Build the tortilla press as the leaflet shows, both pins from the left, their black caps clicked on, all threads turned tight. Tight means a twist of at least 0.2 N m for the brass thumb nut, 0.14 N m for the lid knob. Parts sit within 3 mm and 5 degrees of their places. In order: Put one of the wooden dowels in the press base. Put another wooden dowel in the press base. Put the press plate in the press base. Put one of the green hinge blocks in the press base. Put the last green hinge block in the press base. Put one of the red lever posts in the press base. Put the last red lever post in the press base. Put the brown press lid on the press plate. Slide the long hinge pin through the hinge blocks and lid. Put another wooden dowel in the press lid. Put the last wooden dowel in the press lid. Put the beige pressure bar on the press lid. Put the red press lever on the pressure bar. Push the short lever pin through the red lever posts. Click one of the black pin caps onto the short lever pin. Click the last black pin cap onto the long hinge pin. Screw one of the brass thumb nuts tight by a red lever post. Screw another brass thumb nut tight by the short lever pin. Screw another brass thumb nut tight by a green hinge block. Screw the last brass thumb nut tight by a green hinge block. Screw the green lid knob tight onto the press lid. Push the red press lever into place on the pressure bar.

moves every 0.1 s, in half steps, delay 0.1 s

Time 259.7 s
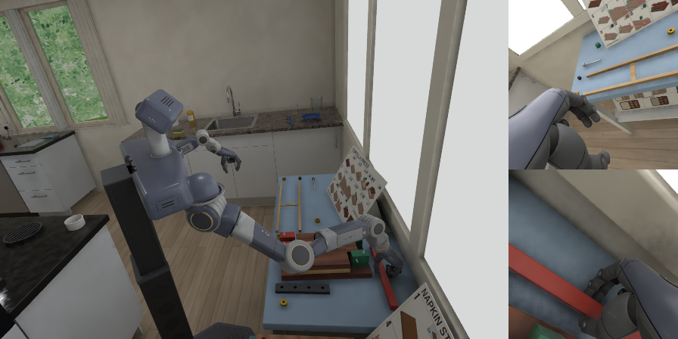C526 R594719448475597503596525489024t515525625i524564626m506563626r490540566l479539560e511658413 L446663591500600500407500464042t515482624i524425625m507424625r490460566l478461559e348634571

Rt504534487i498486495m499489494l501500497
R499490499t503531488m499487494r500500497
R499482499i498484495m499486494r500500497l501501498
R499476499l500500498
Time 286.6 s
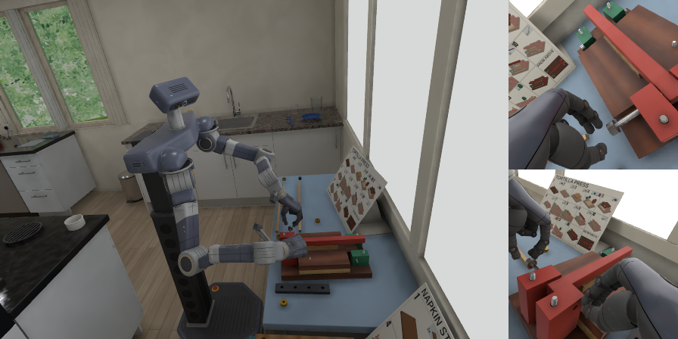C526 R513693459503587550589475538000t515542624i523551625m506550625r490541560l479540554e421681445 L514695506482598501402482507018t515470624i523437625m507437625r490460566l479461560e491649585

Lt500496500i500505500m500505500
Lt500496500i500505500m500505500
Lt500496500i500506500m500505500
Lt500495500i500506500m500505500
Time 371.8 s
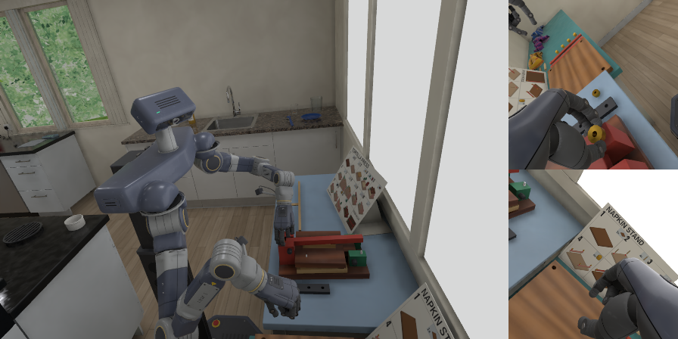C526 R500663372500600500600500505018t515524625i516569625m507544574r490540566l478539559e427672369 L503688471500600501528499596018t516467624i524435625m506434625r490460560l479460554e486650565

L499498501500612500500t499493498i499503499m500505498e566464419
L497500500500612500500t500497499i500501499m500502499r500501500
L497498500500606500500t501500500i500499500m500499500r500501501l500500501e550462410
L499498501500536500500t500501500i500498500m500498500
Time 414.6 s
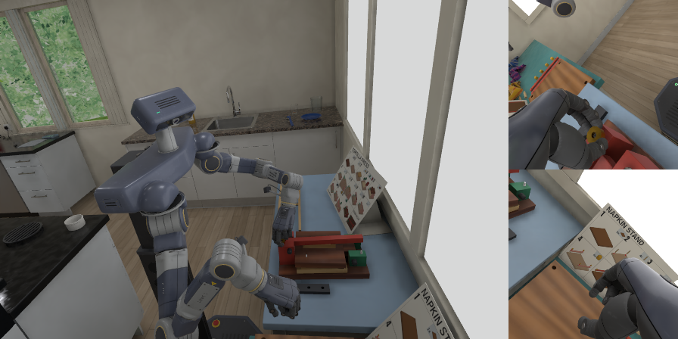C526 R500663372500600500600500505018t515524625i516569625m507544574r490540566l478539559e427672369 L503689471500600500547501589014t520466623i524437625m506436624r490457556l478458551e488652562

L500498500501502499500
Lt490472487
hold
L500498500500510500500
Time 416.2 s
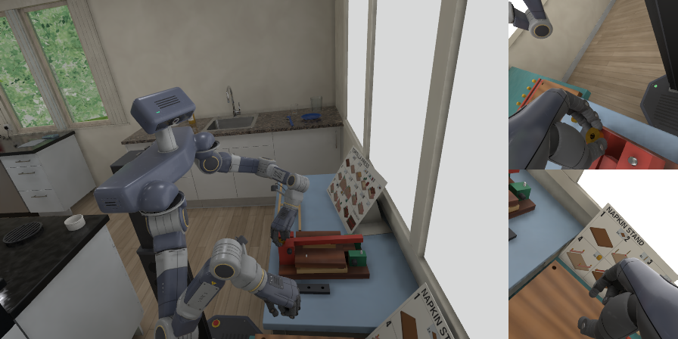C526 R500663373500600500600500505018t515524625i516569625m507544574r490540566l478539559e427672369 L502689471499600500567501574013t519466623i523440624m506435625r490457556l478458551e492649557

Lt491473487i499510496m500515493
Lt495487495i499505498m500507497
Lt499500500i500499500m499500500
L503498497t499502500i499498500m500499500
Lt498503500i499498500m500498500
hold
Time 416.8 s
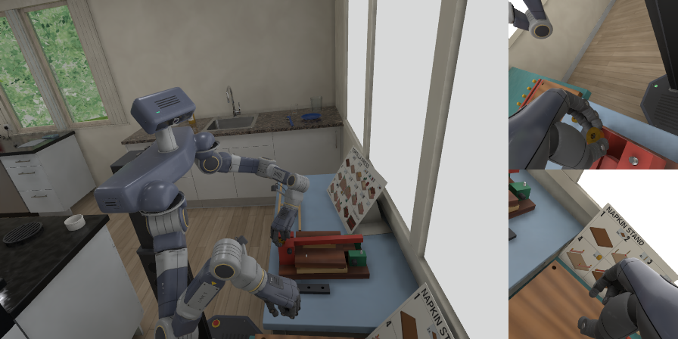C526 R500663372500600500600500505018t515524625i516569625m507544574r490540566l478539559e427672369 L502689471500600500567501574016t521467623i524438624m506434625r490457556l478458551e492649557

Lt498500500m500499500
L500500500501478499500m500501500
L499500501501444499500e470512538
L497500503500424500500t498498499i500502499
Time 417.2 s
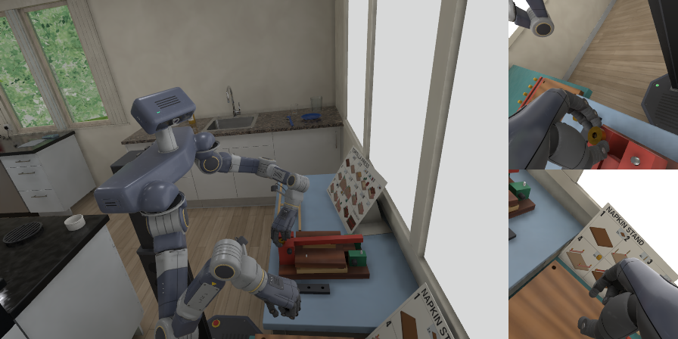C526 R500663372500600500600500505018t515524625i516569625m507544574r490540566l478539559e427672369 L503689471500600500563500578021t520470623i523435624m506433625r490457556l478458551e491650558

L497500503500418500500
L499498501500418500500i500503499
L499498501500418500500t499500500i500497501m500499500r500501502l500501502
L499498501497438500500t499493499i499501501m500505499r500503509l501502507e472512515
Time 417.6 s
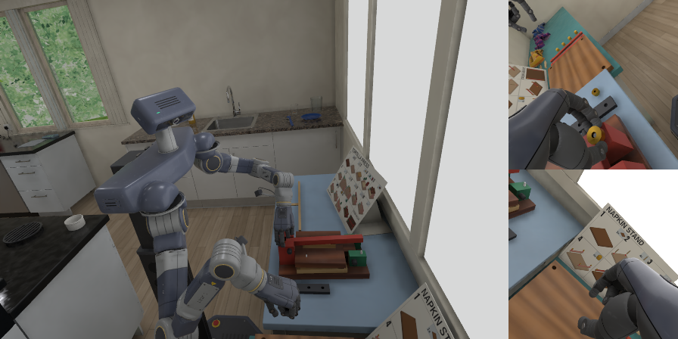C526 R499663372500600500600500505018t515524625i516569625m507544574r490540566l478539559e427672369 L502689471500600501508499600020t517470623i524436624m506433625r490457556l478458551e482654567

L500498500497472500500t500486496i499506499m500508497r500502506l501502505
L499500501500494500500t500485496m500508497r500500501l501500500
Lt501482494i499507498m500508497r500500497
Lt501479492i499508497m500509496r500500497
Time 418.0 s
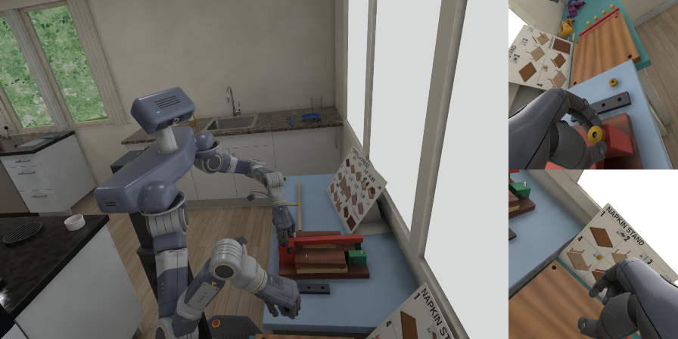C526 R500663372500600500600500505018t515524625i516569625m507544574r490540566l478539559e427672369 L502689471500600500480500598018t517468623i524435625m506435624r490459561l479460555e478656569

Li499509497r500499497l500500498
Lt501477492i499511497m499512496
Lt501479492i499510497m499511496l500499498
Li498510497r499499498
L499500501500522500500t501475490i498512496m500513495
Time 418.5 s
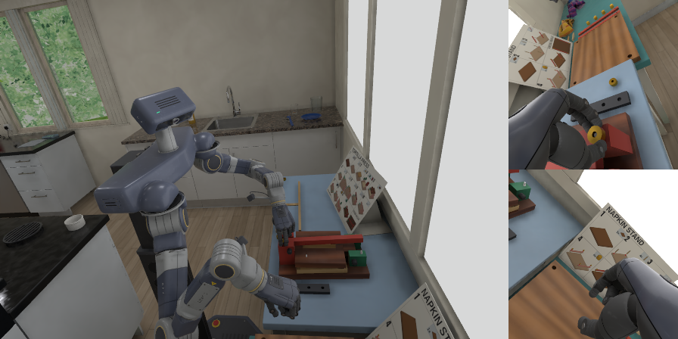C526 R500663372500600500600500505018t515524625i516569625m507544574r490540566l478539559e427672369 L502689471500600500481500598017t517467623i524436625m506436625r490458557l479460552e478656570

L499500501500556500500t501479492i498510497m500511496l500499499
L500500500500554500500t500479492r500499499
L497500500500528500500t498475490i498513496m500511495
Lt498472488i498515495m500511495
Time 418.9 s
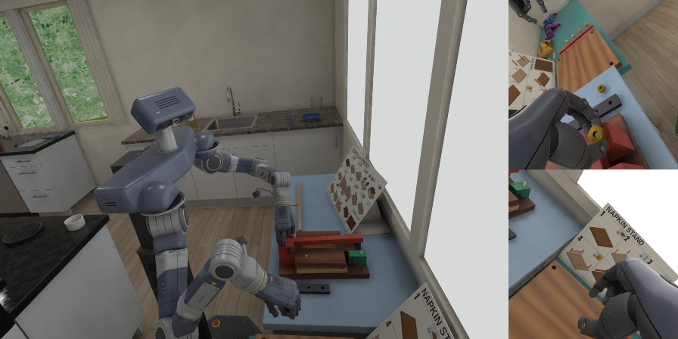C526 R500663372500600500600500505018t515524625i516569625m507544574r490540566l478539559e427672369 L503689471500600500508500600017t520468623i523435625m506438624r490457556l478458551e482653568

Lt498469486i498517494m500512495
hold
L496500502500518500500
L496500502500544500500t497469486
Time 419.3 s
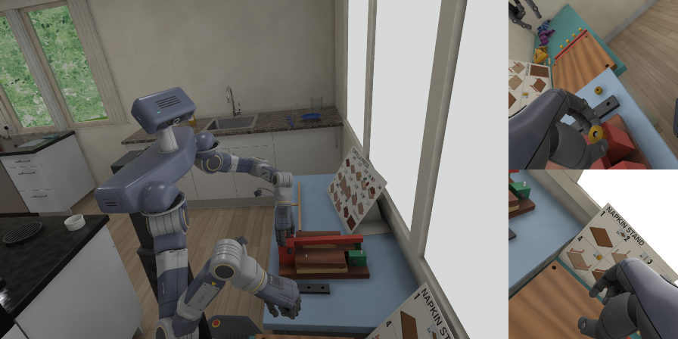C526 R500663372500600500600500505018t515524625i516569625m507544574r490540566l478539559e427672369 L503689471500600500512500599016t520467623i522434625m506438624r490457556l478458551e483653568

L496500502500544500500
L494500500500524500500
Lt495470486i499519494
hold
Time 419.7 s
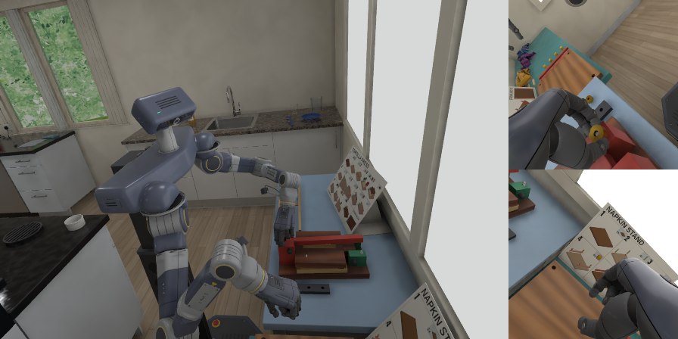C526 R500663372500600500600500505018t515524625i516569625m507544574r490540566l478539559e427672369 L503689471500600500535500594015t521466623i522434625m505440624r490457556l478458551e486651564

hold
L493500502501510501500
L493500502501524501500t493470486i497517494
L493500502500524500500e517488488
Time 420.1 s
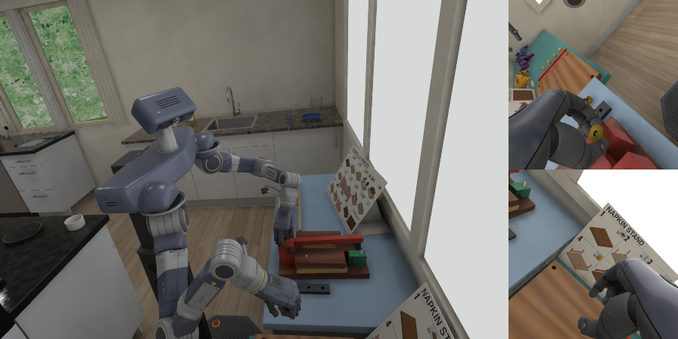C526 R500663372500600500600500505018t515524625i516569625m507544574r490540566l478539559e427672369 L503689471500600500538500593014t521466623i524435625m505439624r490457556l478458551e487651564

hold
hold
Lt494472487m500509496
Lt495486495i499508498m501504498
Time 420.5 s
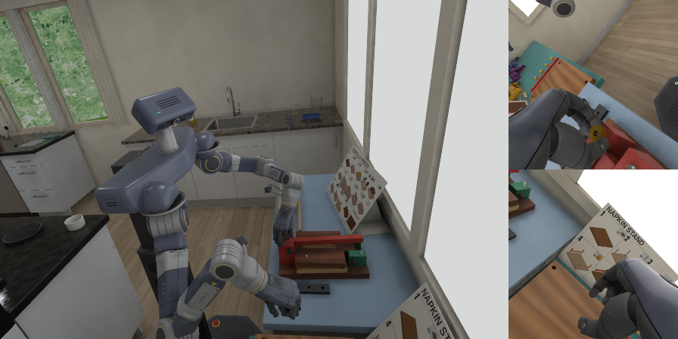C526 R500663372500600500600500505018t515524625i516569625m507544574r490540566l478539559e427672369 L504689471500600500547500588014t521466623i523434625m504440624r490457556l478458551e489650562

Lt500501500i500499500m501500500
Lt500502500i500498500m501498500
Lt499503500i500498500m500497500
Li500498500
hold
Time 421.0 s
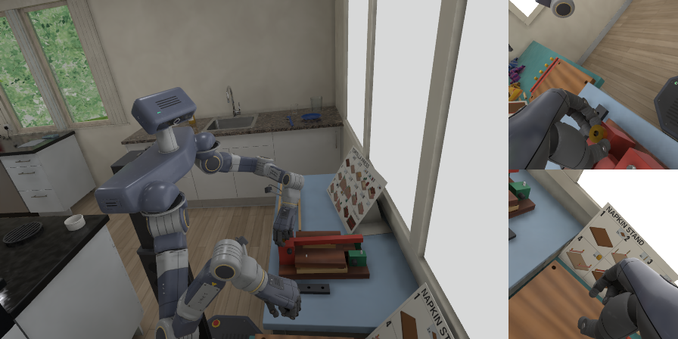C526 R500663372500600500600500505018t515524625i516569625m507544574r490540566l478539559e427672369 L503689471500600500547500588020t522469623i523432625m505438624r490457556l478458551e489649562

L494486503i500501500m500499500
L497466503i500503500
L500454503
L499456501t498502500m501499500r500501502l500501501
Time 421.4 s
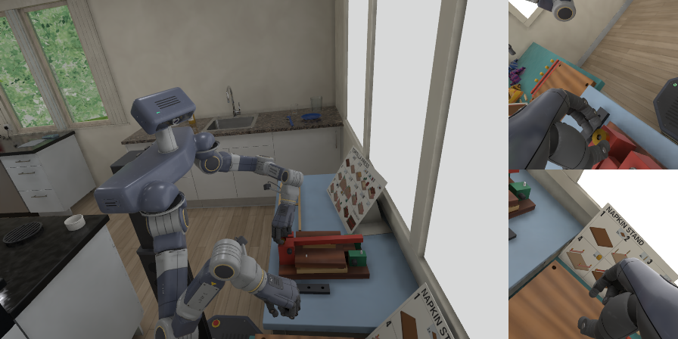C526 R500663372500600500600500505018t515524625i516569625m507544574r490540566l478539559e427672369 L503685471500600500547500588021t521470623i523433625m505436624r490457556l478458551e490648562

L497468500t496503501m501498501r500504503l501503503
Lt496503501i500499500r500501505l500501504
L499496501t496502501m501498501r500501504l500501503
Li501499500r500498505l501501506
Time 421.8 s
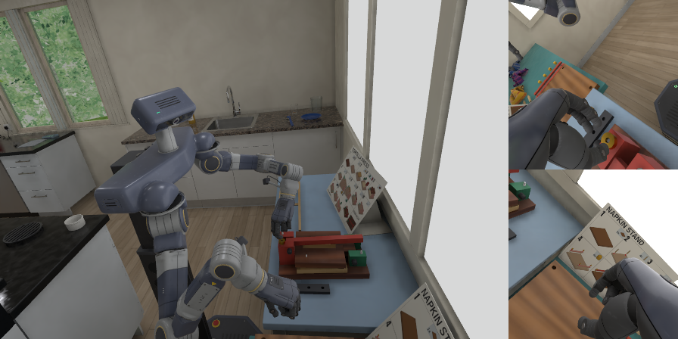C526 R500663372500600500600500505018t515524625i516569625m507544574r490540566l478539559e427672369 L503679471500600500547500588024t517473624i523433625m506434625r490459560l478460554e491645562

Lt498501500r500501505
L497490497500496500500t499506500i500494500m500494500r500501504
L497476489500490500500i500494500m500494500
L495486470500476500500t500505500m500495500r500500501e511488491
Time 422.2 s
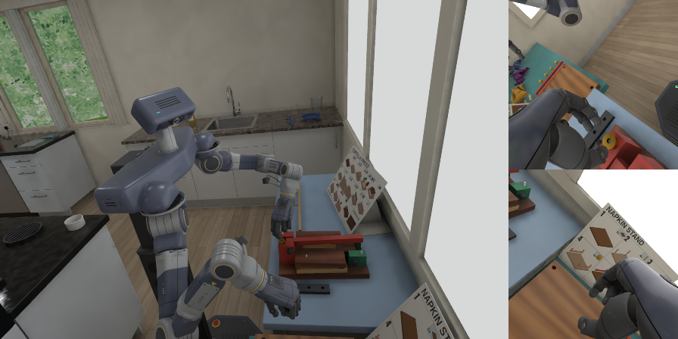C526 R500663372500600500600500505018t515524625i516569625m507544574r490540566l478539559e427672369 L503678470500600500545500589031t515476624i524430625m506430625r490460565l479461559e491645562

L493512449500458500500
L491530437500448500500
L491536431500444500500
L491540431500444500500
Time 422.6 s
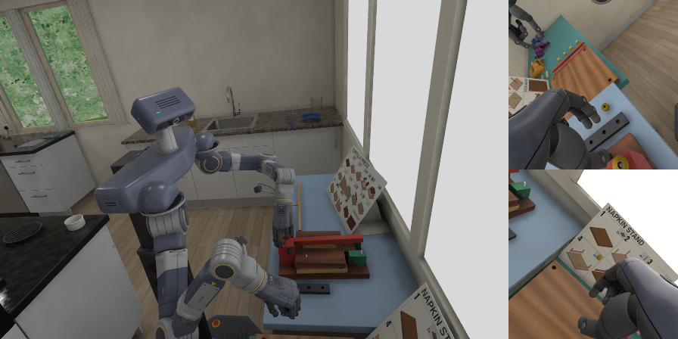C526 R500663372500600500600500505018t515524625i516569625m507544574r490540566l478539559e427672369 L501682457500600501510499599038t515479624i524427625m506427625r490460566l479461559e494646557

L490544432499444499500
L490548432499444499500
L490552432499444499500
L493556432499444499500
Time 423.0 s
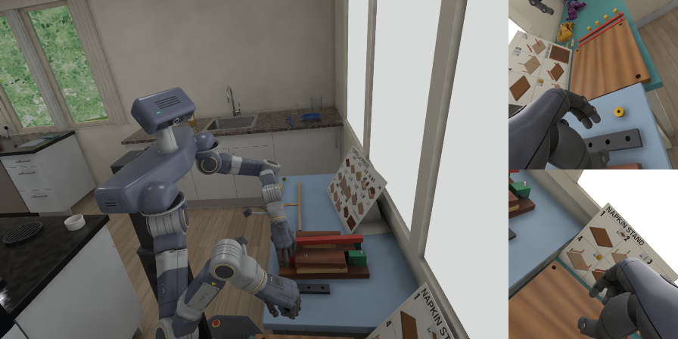C526 R500663372500600500600500505018t515524625i516569625m507544574r490540566l478539559e427672369 L500691444499600501474499597038t515479624i524427625m506427625r490460566l479461559e496650548

L493562432499444499500e494546414
L491562437499446499500
L492560445501452499500
L495554462501466499500
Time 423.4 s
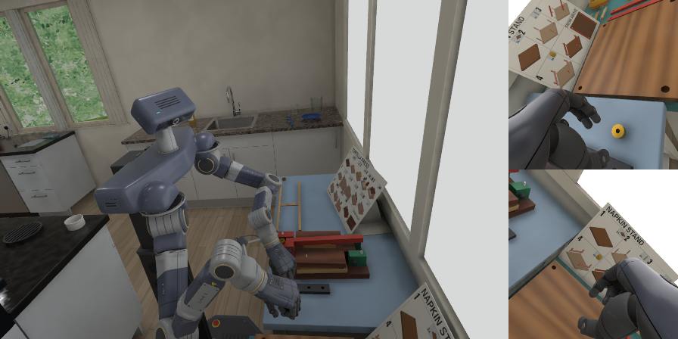C526 R500663372500600500600500505018t515524625i516569625m507544574r490540566l478539559e427672369 L498705428499600500435499576038t515479624i524427625m506427625r490460566l479461559e494662526

L497546483499484499500
L499530499
L499512504
hold
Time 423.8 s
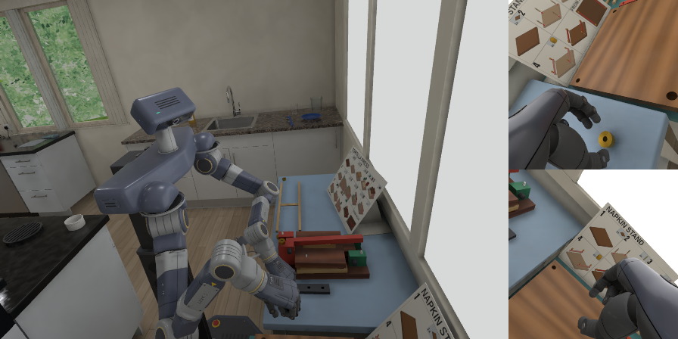C526 R500663372500600500600500505018t515524625i516569625m507544574r490540566l478539559e427672369 L498712425500600500430500571038t515479624i524427625m506427625r490460566l479461559e491665523

hold
L497502500
L497514500501498499500
L499528501t500495500i500504500m500504500e496504496
